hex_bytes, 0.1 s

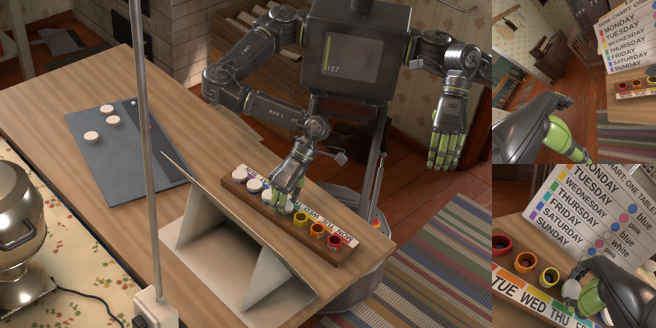R 157 1207 1187, -1 100 0, -70 0 -71, 34, tips 15 23 124, 24 70 125, 6 73 125, -10 43 56, -22 42 51. L 494 977 1164, 0 100 0, 26 0 96, 96, tips 15 12 123, 21 -106 124, 4 -106 125, -13 -107 122, -28 -104 102. Base. Camera 1262, 3 67 74, 100 -4 0

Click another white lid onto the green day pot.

80380180F800800800CDA80782C7E67FE7EB7F97FF7F17F7800800800800800800800800800800800800000800800800800800800800800800800800800800800800800800800
